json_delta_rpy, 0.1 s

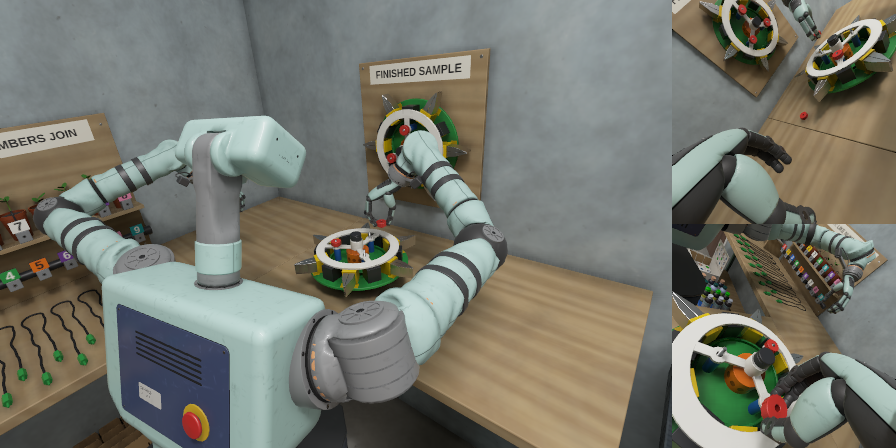R 576 -53 988, 0 0 -100, -24 97 0, 18, tips 12 22 104, 20 53 105, 5 52 105. L 468 368 1019, -1 -1 -100, -82 57 0, 49, tips 13 -9 104, 20 -70 105, 5 -70 105. Base. Camera -178 -394 1363, 77 49 -41, 49 -87 -11

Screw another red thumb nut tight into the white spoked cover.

{"right": {"position": {"x": -0.6, "y": 10.2, "z": -3.3}, "rotation": {"roll": 0.1, "pitch": 0.0, "yaw": 0.6}, "grip": 0.03}}
